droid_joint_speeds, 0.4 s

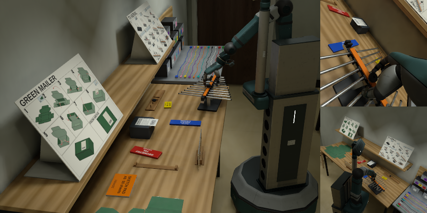R joints -82 -5 137 10 0, 100 407 161, 0 0 -100, 13 99 0, 32, tips 15 15 125, 16 80 126, 6 44 74. Torso joints 518. Base. Camera -1790 972 1025, 88 -12 -45, -16 -98 -7

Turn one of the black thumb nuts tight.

[0.10, -0.12, 0.12, 0.00, 0.00, 0.66, 0.000, 0.000, 0.000, -0.003, 0.002, -0.003, 0.000, 0.000, 0.000, 0.000, 0.000, 0.000, 0.000]
